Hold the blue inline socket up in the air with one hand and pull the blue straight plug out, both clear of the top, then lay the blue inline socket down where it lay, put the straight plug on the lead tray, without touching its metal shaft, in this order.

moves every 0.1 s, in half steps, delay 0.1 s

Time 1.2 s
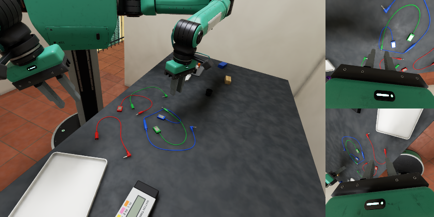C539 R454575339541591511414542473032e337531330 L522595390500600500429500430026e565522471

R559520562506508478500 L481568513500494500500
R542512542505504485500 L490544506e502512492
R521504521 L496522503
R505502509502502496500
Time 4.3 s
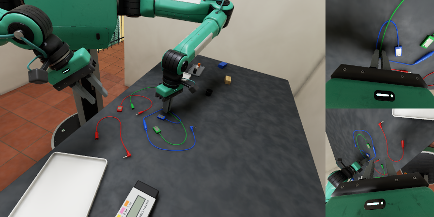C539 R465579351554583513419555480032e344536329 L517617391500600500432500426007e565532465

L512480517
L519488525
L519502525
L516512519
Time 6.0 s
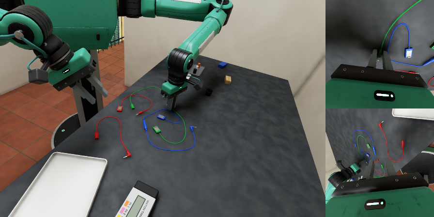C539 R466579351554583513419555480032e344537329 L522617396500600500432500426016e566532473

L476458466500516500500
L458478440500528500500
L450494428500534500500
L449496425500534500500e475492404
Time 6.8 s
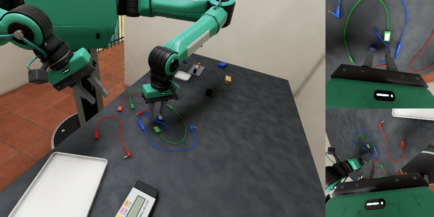C539 R465579351554583513419555480032e344536329 L505610370500600499408500460032e558527446

L465496448499524502500
L477496469500516500500
L489498486498508499500
hold
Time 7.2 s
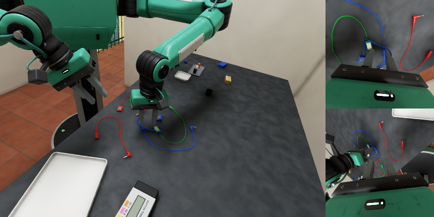C539 R465579351554583513419555480032e344536329 L498609360500600499403500476032e552528433

hold
hold
hold
hold
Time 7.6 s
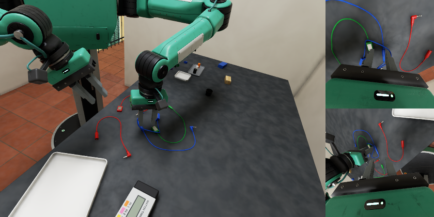C539 R465579351554583513419555480032e344536329 L498610360500600499403500476032e552528433

hold
hold
hold
hold
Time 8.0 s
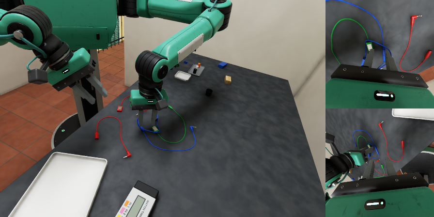C539 R465579351554583513419555480032e344536329 L498610360500600499403499476032e552528433

hold
hold
hold
L494500499500488500489
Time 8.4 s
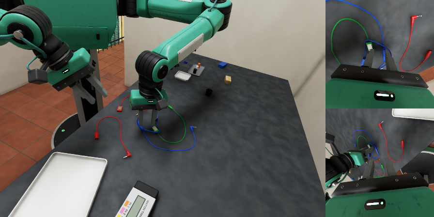C539 R465579351554583513419555480032e344536329 L498610360500600499403499476032e552528433

L489504499498478499500
L487510498498472499500
L486512498500470500500
L487520498500478500500
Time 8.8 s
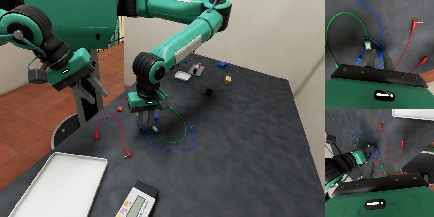C539 R465579351554583513419555480032e344536329 L497611359500600498409500460021e551529432

L494528499500488500500
L497528501500494500500
L499522502
L498512504
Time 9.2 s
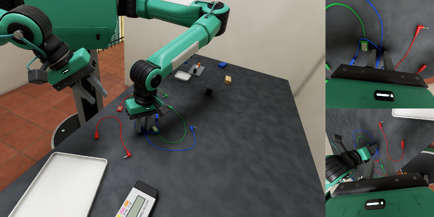C539 R465579351554583513419555480032e344536329 L495617359500600499413500452021e550532430

hold
hold
L499502502500500500479
hold
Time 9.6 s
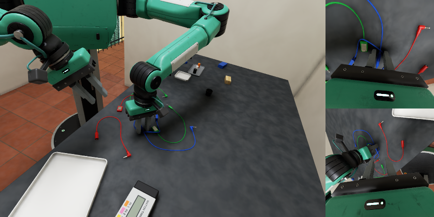C539 R465579351554583513419555480032e344536329 L495618359500600498413499451021e550533429

hold
hold
hold
hold
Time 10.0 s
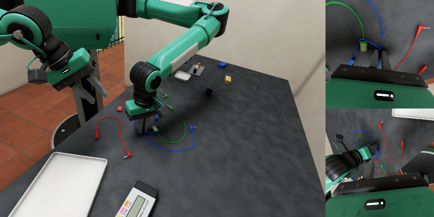C539 R465579351554583513419555480032e344536329 L495618359500600498413499451010e550533429

L501484503
L503464504499502502500
L502456505496506509500
R502498505500500500497 L502462505493512519500e522494537
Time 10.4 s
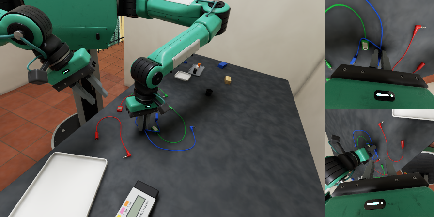C539 R465579351554583513419555480032e344536329 L496612359497600497412496453010e552531432

R520506523501502494500 L505470504492514527500
R542514542504504487500 L505476504492516530500
R556520555506506483500 L505480507492516531500
R561522558507508481500 L505482507492516531500
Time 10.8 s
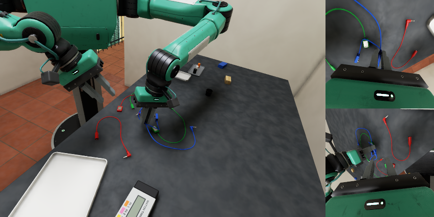C539 R472581357559579514422561483031e347539329 L496607360479597493410478463010e556532440

R562524556504508482500e552538503 L505480507491516529500
R561528549503506484500e556534504 L504480506491514529500
R556536536503504488500 L504478506491514529500
R550542521 L504480506492516530500
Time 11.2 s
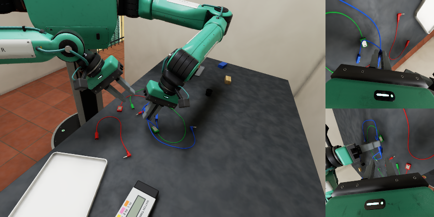C539 R485587368569571513430570489029e358546329 L498603361457590490414456475010e560537449

R536534513 L502482505494512522500
R521522508 L500488504496506513500
R505508503
L496496500499502502500
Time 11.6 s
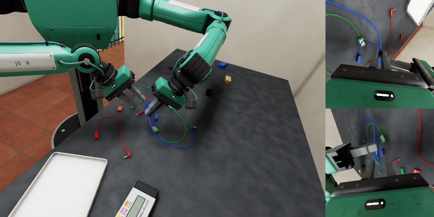C539 R493594370570570513430571490029e367553331 L499600362444582490420443484010e562542454

R497498501 L496498500
hold
hold
hold
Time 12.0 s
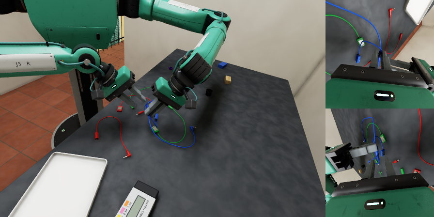C539 R493594370570570513430571490029e367553331 L499600362443582491420442484010e562542454

hold
L495500502
hold
hold
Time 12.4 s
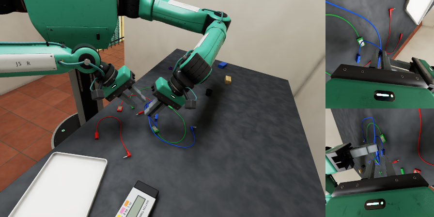C539 R493594370570570513430571490029e367553331 L499600362443582491420443484010e562542454

hold
R510508507499498497491
R523516513500498496500
R524518514
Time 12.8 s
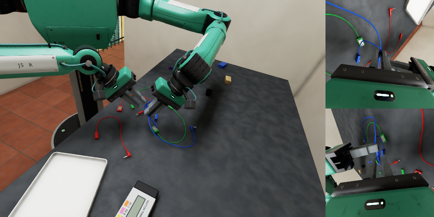C539 R494595371570570514431572489020e368554331 L498600362443582491420443484010e561542454

R520514509
R514512507
R511510505
R505506503
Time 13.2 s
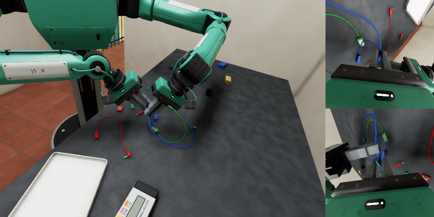C539 R499599373571569514432572489020e372557332 L499600362443582491420443484010e561542454

hold
hold
R497498501498498499480
Re498496499
R497498501501500498500
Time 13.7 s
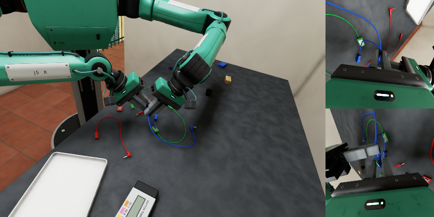C539 R500599373571569514432572488009e373557333 L499600362443582491420443484010e561542454

hold
hold
hold
R497496505
R497496512
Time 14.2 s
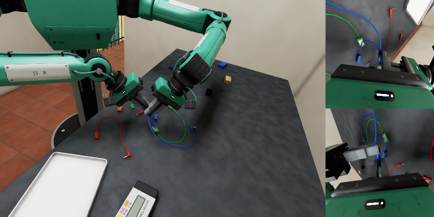C539 R500599373571569514432573489008e373558333 L498600362443582491420442484010e561542454

R494496517500500500500
R493498523
R493498528
R493496532
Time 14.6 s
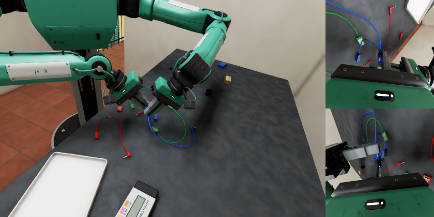C539 R499599376571569514432573489008e374559333 L498600362443582492420442484010e561542454

R493498528e506498501
R493498523
R493498514
hold
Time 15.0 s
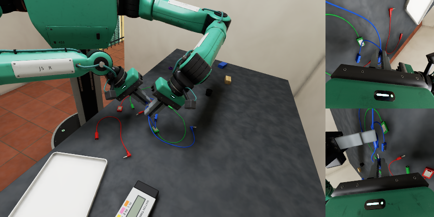C539 R498599381571569514432573489008e375559333 L499600362443582491420442484010e561542454

R497498501
hold
R494498499499502502500 L497498501501500498500
R473496487500508509500 L498504499503498488500
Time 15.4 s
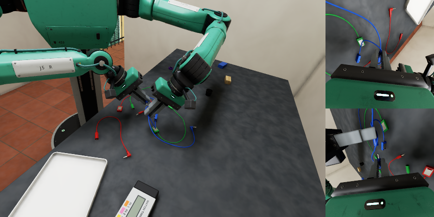C539 R498599381571569514432573489008e375559333 L499600362443582491420443484010e561542454

R449494471502514514500 L498510499504498478500
R435492460504518520500 L496510498504498473500
R430492456504520524500e464462487 L497510496504498473500
R434492453504522524500e468458489 L499510497504498473500e487474467
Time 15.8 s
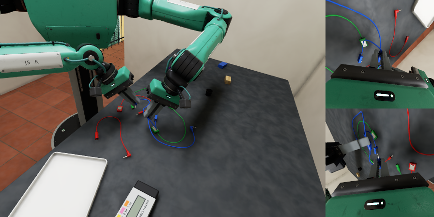C539 R485598373562578507422562500008e367553331 L498603361459591493411459481010e560538449

R442492446504524524500 L498512499504496473500
R451494441503522526500 L498510499504496473500
R458496435503522526500 L499510497504498473500
R465496430504524524500 L499510497504498473500
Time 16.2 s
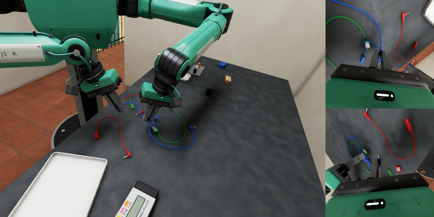C539 R476597362549587501414548514008e362548329 L498605361476597495406475478010e558534444

R470496433504522524500 L498510499504498473500
R480496448502516519500e505474498 L498508499504498473500
R489496468501510512500e507480499 L498508499505498476500
R493496488e504494500 L498504499502498486500
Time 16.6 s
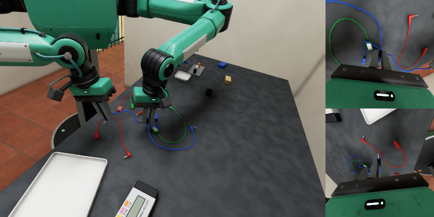C539 R470597348534594497410533528008e361542329 L498608360497600498403497476010e553529434

Re502506501
R499498502500500500500
L499498502500500500500
hold
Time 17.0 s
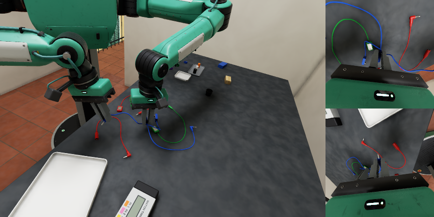C539 R470597348533594497410533529008e361542329 L498609360500600498403499476010e552528433

L499498502
L498506504
L498522504
L499532502
L499528502
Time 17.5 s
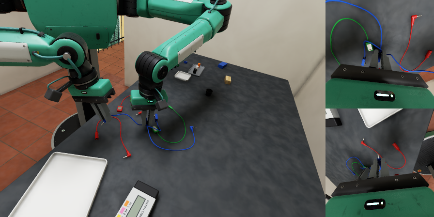C539 R470597348533594497410533529008e361542329 L498611360500600498403499476010e552530433

R497498501 L499522502
L499516502
L499510502
hold
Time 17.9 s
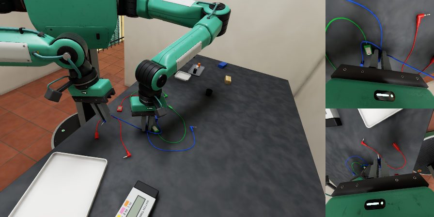C539 R470597348533594497410533529008e361542329 L498617360499600498403499476010e552533432

L499500502
hold
hold
L499498502501500498510
L499498502501500498508
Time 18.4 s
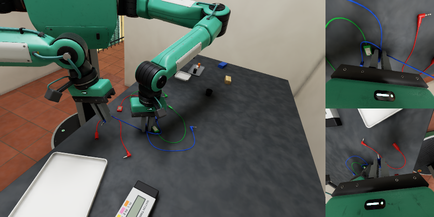C539 R470597348533594497410533529008e361542329 L498617360500600499403499476019e552533432

hold
hold
L497486501
L497466501e498480499
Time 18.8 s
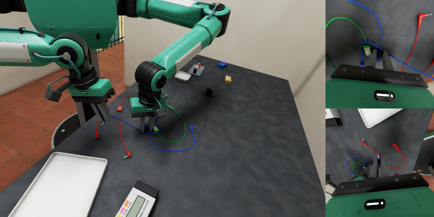C539 R470597348533594497410533529008e361542329 L498617360500600499403500476018e552533432

L500448504500500500512
L506442510
L515442520
L523444531
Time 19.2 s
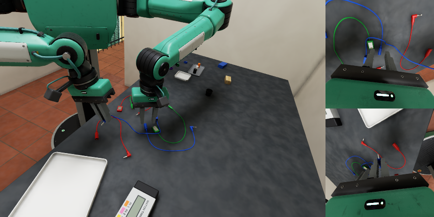C539 R470597348533594497410533529008e361542329 L500606361500600499403500476030e553528434

L524452534
L517464526
L509480513
L503492504500500500500
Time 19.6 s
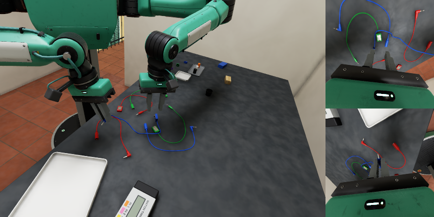C539 R470597348533594497410533529008e361542329 L504597367500600499403500476030e557523443

L499498502
hold
hold
R499466484501506507500
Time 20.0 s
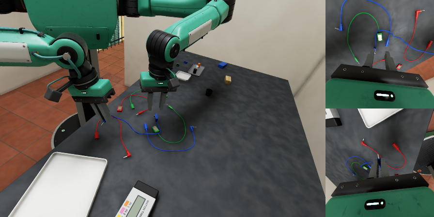C539 R470597348533594497410533529008e361542329 L504597367500600499403500476030e557523443

R500434462502514514500
R500416453503518517500e528440502 Le498502495
R497416445504518520500
R493448432505520522500
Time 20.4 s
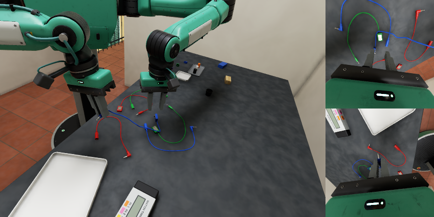C539 R470581337521598496411521540008e366531329 L504597367500600499403500476030e557523443

R488496423505522522500
R485544429502520519500
R483576439500514513500
R483590448499512511500e515538501
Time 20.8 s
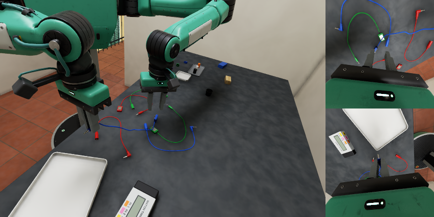C539 R468586324507600497415507552008e370531330 L505597367500600499403500476030e557523443

R484590455500510509500e519538502
R487578467499506506500e512538503 Le496496494
R490566480499504502500e505538503
R492556489e508528502
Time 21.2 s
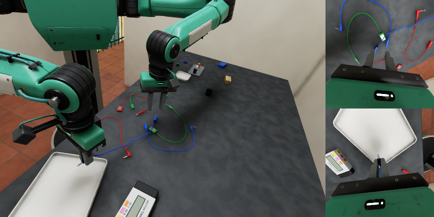C539 R465606314501600498418502557008e373540330 L505597367500600499403500476030e557522443

R492554494
R495538497500500500500
R496524500
R497510501
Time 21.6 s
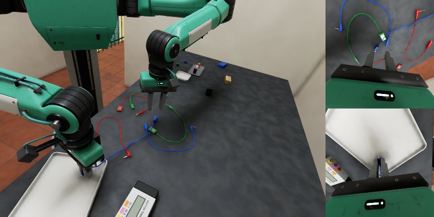C539 R464615313501600498418502558008e373544330 L504597367500600499403500476030e557523443

hold
R499498502
hold
R499498502500500500512
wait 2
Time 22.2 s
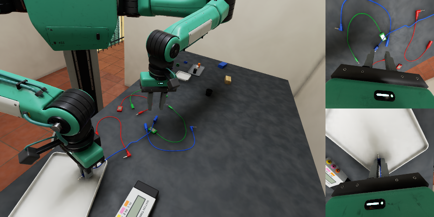C539 R465616313501600498418502558020e373545331 L504597367500600499403500476030e557523443

R497498501
R497494501
R498474504
R498450504
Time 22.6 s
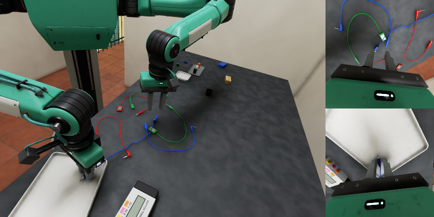C539 R464615313501600498418502558020e373544330 L504597367500600499403500476030e557523443

R490434502
R480424499
R470418497e474456494
R465416494
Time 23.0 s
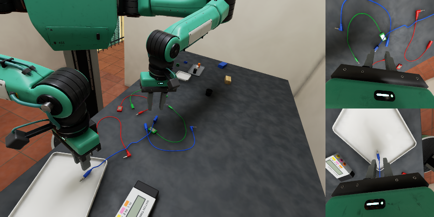C539 R462600313501600498418502558020e368536329 L504597367500600499403500476030e557523443

R469434494
R481460498
R491480500
hold
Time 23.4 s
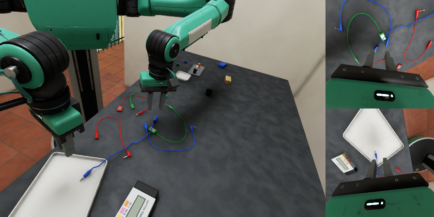C539 R457589312501600498418502558020e364532329 L504597367500600499403500476030e557523443

hold
hold
L500508504500512500500
L503520508500526500500
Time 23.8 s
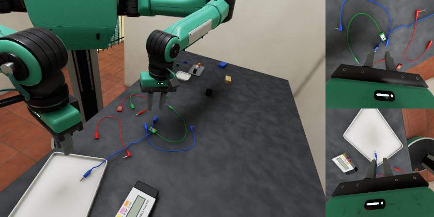C539 R457588312501600498418502558020e364532329 L504597367500600499403500477030e557523443

L505526513500532500500
L505528513501534498500
L505530513501536498500
L503530512502536501500
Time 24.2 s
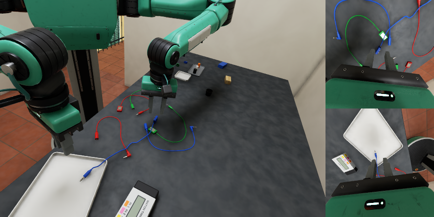C539 R457588312501600498418502558020e364532329 L506604370500600499400500501030e558526444

L505532513502536501500
L505534513501534498500
L503536508501524498500e497512492
L501536503500512500500
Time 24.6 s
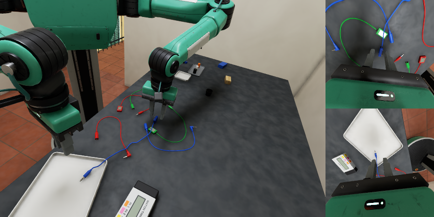C539 R457588312501600498418502558020e364532329 L507612372500600500404500528030e558530445

L504522500
L509506500
L512496497
L515492496
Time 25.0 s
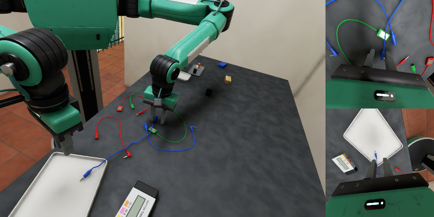C539 R457588312501600498418502558020e364532329 L509616372500600500405500530030e558531445

L516494494
L515496496
L515498496
L514494498
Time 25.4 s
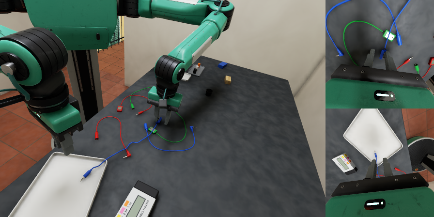C539 R457588312501600498418502558020e364532329 L512615370500600500405500530030e559531446

L507476499
L499454502
R497498501 L502438505
L511432510
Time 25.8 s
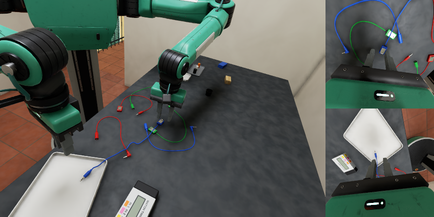C539 R457588312501600498418502558020e364532329 L514608370500600500405500530030e559529448

L520426514e506466525
L525424517
L521440512
L514464509
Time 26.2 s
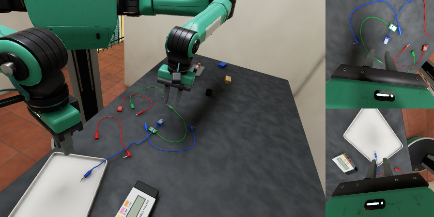C539 R457588312501600498418502558020e364531329 L519593373500600500404500530030e561522454

L506482505
hold
L497498501
hold
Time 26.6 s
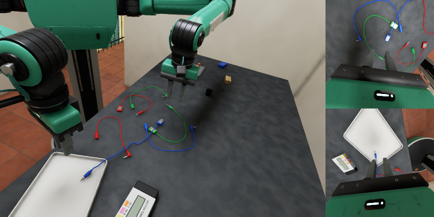C539 R457588312501600498418502558020e364532329 L520590373500600500405500530030e561521457

hold
hold
hold
hold
